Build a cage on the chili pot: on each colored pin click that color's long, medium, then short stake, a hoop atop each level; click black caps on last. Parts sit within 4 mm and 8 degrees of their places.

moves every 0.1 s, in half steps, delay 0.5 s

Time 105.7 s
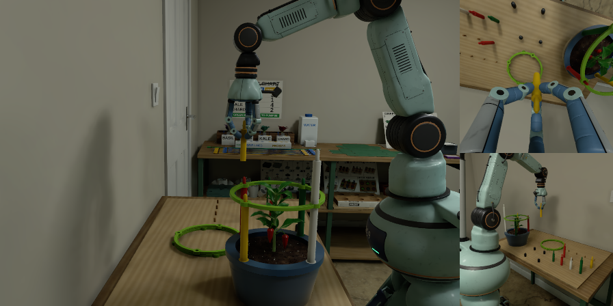C511 R512537507499600501472501404010t500487646i512507645m488507645e594448515

R495490391498494500500
R495496391498494500500
R495504393i487492492
R494512395498496500500
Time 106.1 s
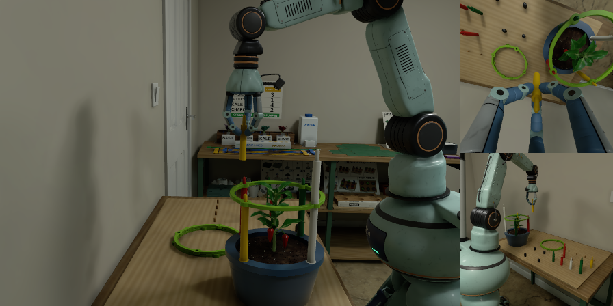C511 R510532484500600501475501403010t500487646i512507645m488507645e591450509

R494520409498496500500
R497526428
R498528455498498500500
R498526477
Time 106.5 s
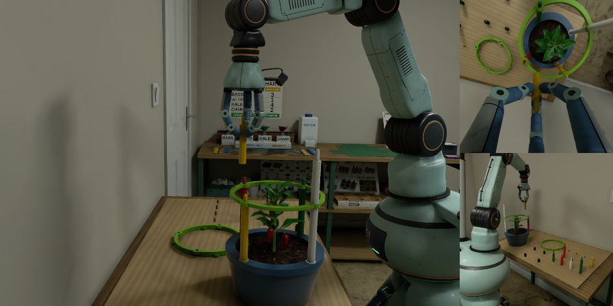C511 R509530463500600501479501402010t500487646i511507645m488507646e586454502

R499516492
hold
hold
R511504506502500502500
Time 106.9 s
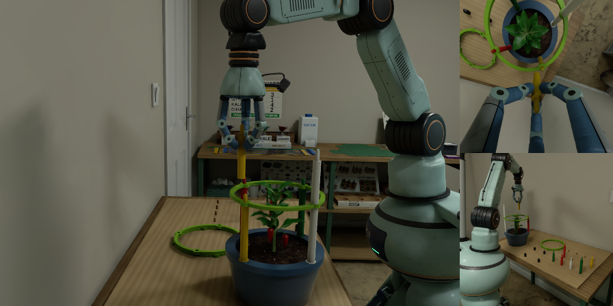C511 R508535442500600500481501402010t500487646i511507645m488507646e579461490

R519508509
R515510507502500502500
R506512503t500514493i485490491m516490490
R500516500t500518489i479487485m522487484
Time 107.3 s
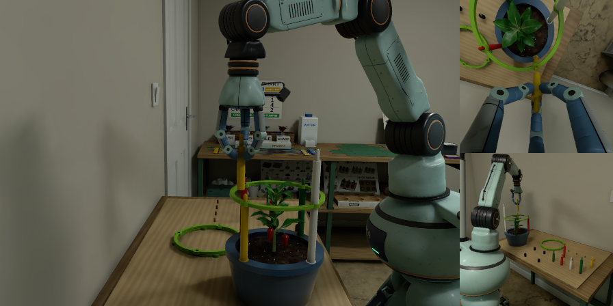C511 R508538440500600500482500402010t500487646i511507645m488507646e578462490

R498520500t500519488i478486484m523486483
R500522500
R500524500
R500526500
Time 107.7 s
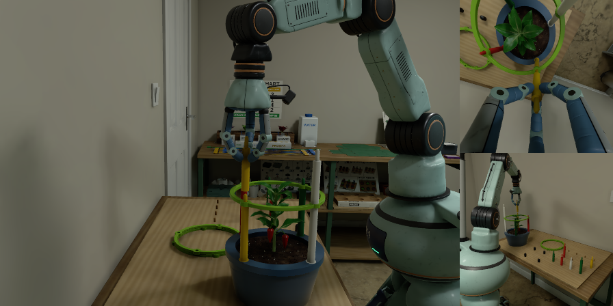C511 R511540441499600501482501402010t500487646i511507645m488507646e581460491

R500528500
R500528500
R500524500
R500510500
